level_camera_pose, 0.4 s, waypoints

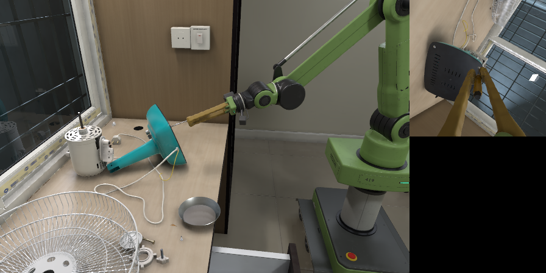R -45 415 917, -93 31 -18, -11 -72 -69, 10. Camera 606, 0 46 89, 100 0 0
R489604479407531482489428431010

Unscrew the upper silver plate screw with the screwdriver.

R488604481407531482516492402000
